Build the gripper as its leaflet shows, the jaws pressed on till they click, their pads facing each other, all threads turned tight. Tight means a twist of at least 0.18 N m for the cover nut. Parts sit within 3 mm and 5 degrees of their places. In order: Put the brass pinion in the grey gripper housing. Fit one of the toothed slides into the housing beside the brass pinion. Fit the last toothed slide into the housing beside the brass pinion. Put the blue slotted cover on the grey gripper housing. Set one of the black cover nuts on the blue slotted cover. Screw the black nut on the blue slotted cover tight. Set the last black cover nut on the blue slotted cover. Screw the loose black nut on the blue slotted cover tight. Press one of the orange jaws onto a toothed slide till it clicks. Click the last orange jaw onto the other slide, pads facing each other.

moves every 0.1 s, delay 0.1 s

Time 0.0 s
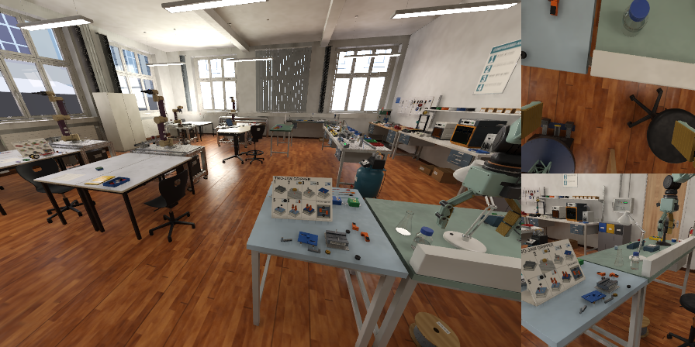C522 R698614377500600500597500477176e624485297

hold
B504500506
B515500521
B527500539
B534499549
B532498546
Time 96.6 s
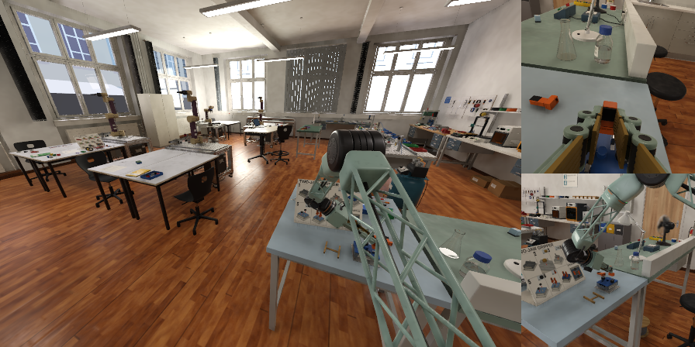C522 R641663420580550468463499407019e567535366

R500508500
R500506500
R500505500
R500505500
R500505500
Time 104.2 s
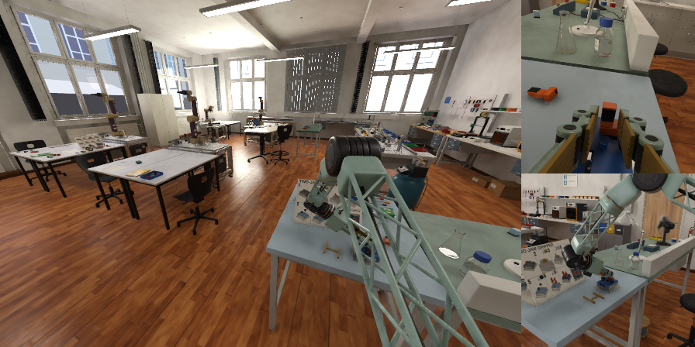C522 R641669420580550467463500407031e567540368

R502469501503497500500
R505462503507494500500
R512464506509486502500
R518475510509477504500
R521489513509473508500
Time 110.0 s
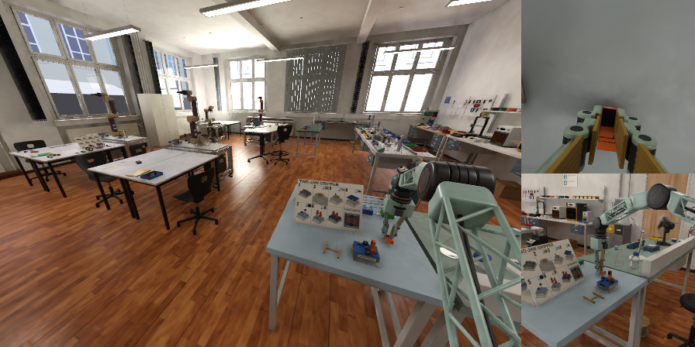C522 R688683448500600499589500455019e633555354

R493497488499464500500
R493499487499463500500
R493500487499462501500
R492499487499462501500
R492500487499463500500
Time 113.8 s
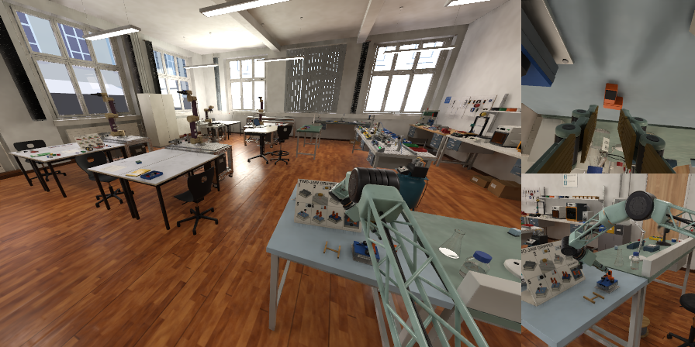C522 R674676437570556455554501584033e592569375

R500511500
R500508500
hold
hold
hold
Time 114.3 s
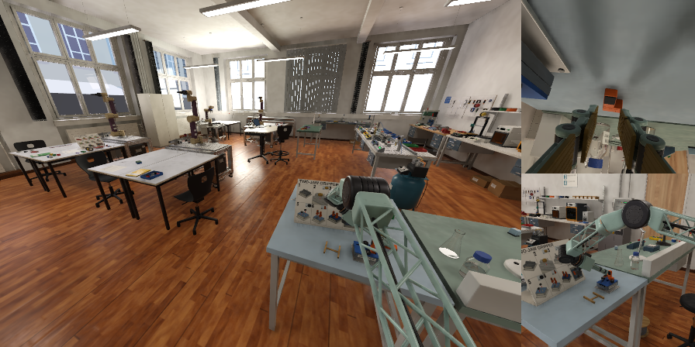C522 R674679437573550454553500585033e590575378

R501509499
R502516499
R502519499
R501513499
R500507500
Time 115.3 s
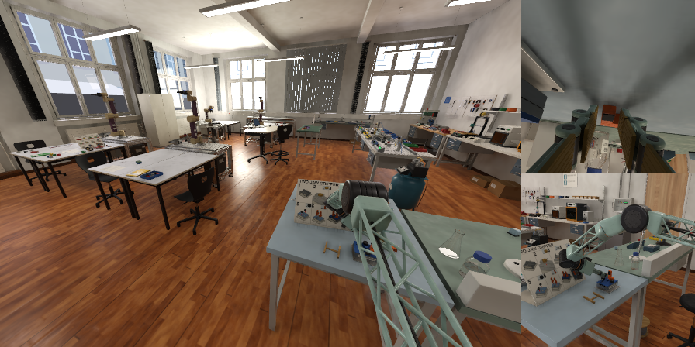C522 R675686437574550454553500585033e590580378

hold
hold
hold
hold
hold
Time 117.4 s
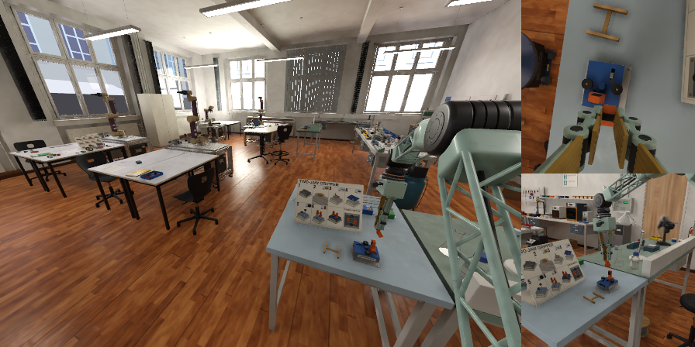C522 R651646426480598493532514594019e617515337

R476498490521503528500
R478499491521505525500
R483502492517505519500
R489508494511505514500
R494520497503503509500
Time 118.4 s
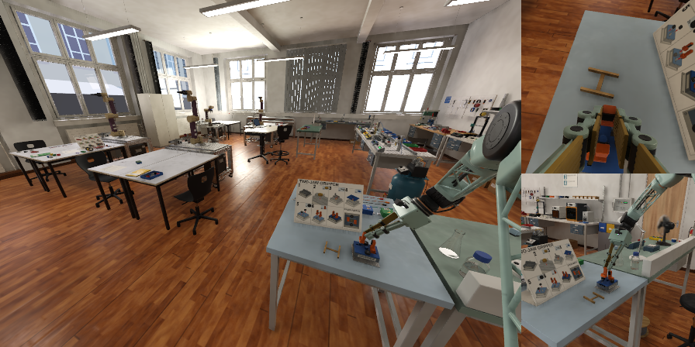C522 R640657421442578523537500593019e634517328

hold
hold
R500505500
R499510500
R499512500
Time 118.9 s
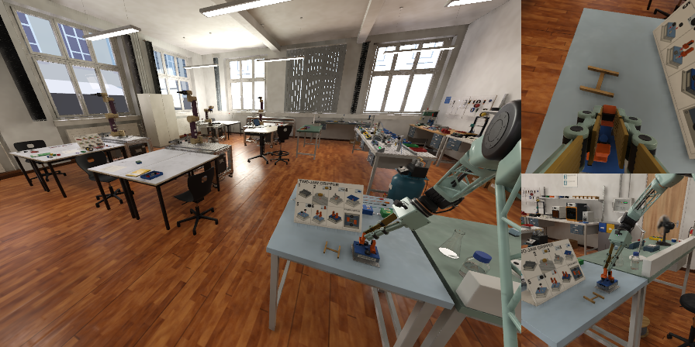C522 R640658421443579523537500593019e633516328

R500509500
R501505500
R500504500
R500504499
R500504499
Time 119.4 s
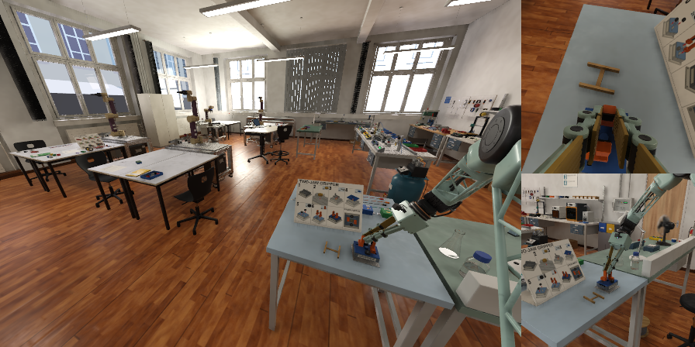C522 R640662421443579523537500593019e635519330

R500504500
hold
hold
hold
R499503500
R499506501
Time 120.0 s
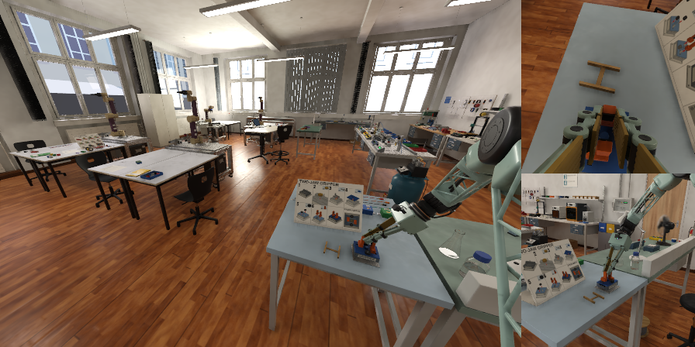C522 R640663421443579523537500593019e635519330

R498508501
R499507501
R498509501
R498512501
R497514501
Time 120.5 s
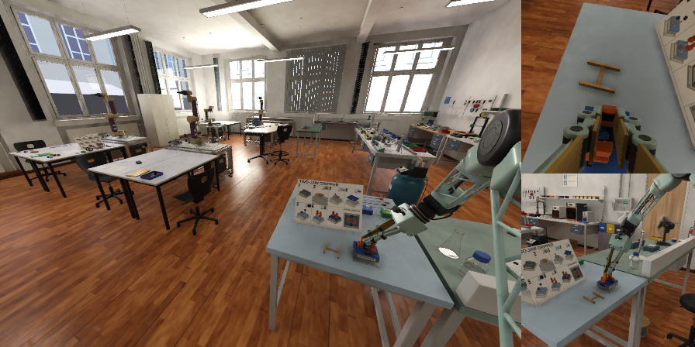C522 R640665421442578524537499593019e635521331

R497515502
R497515503
hold
hold
R499509502
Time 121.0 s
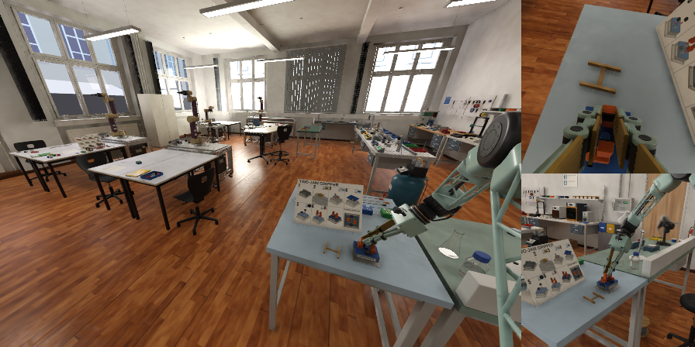C522 R640665421441577524537500593019e636522331

R500504502
R501500501
R502498501
R502497500
hold
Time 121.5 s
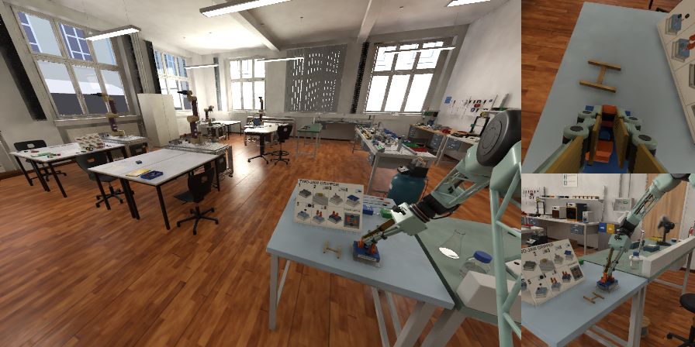C522 R640665421443579522537501593019e635521331

hold
R501498500500500500512
hold
hold
hold
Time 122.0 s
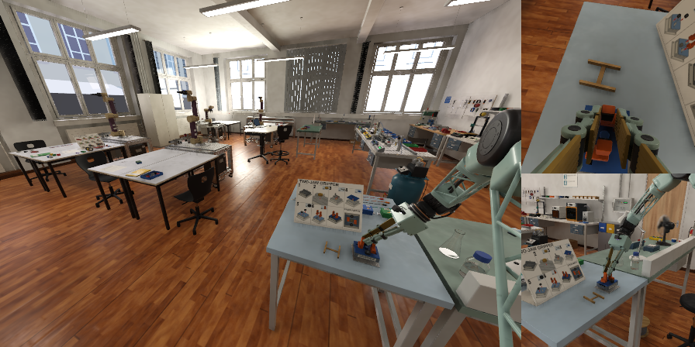C522 R640664421443579522537501593029e635521330

R499501500
hold
hold
hold
R501490500
R502478499
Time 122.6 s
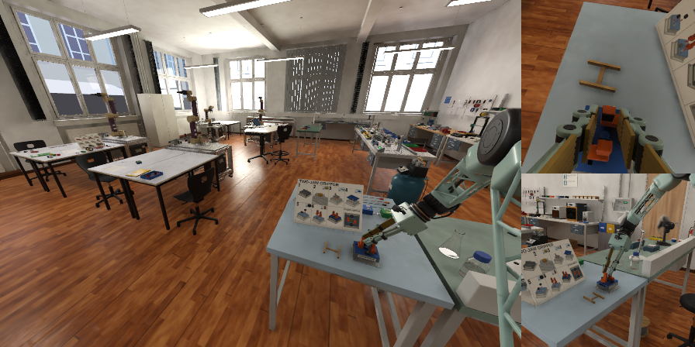C522 R640664421443579523537500593031e635520330

R505466497
R509461497
R512458496
R513460495
R512468495
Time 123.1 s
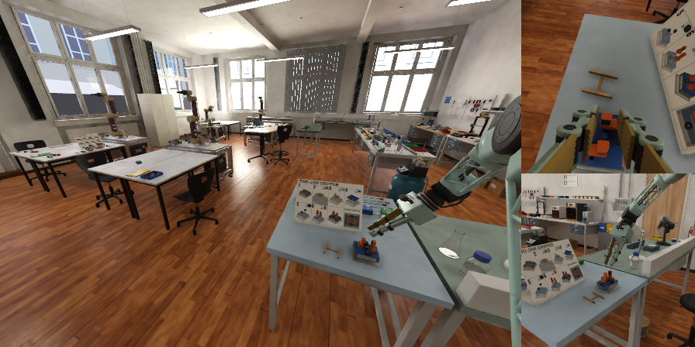C522 R643648420443579523538500593031e633512324

R509478497
R504489499
R501497500
R500501500
hold
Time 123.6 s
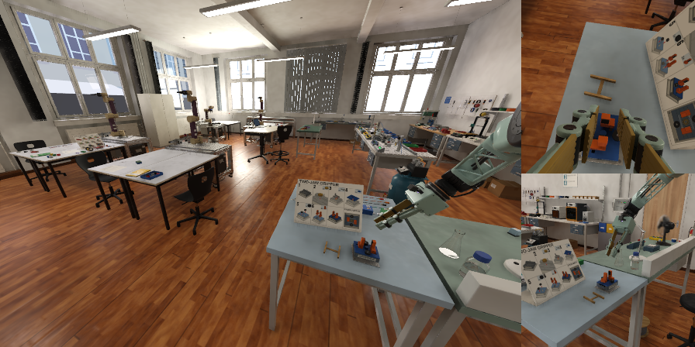C522 R647637418443579523537500593031e633508320

hold
hold
hold
hold
hold
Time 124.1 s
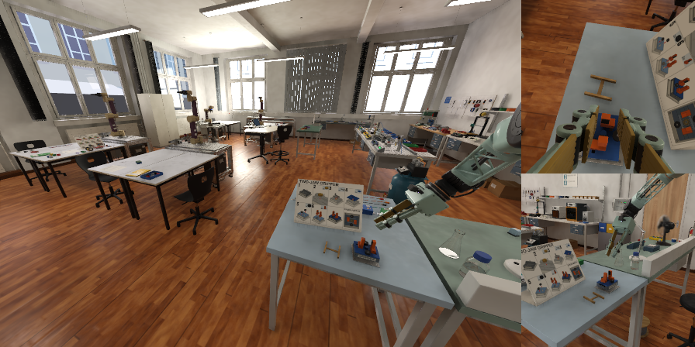C522 R647637418443579523537500593031e633508320

hold
hold
hold
hold
hold
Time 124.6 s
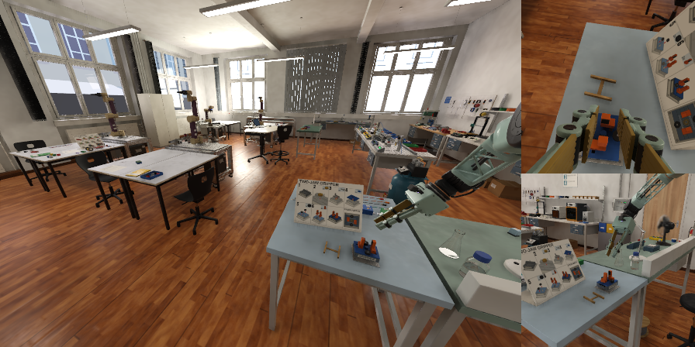C522 R647637418443579523537500593031e633508320

done
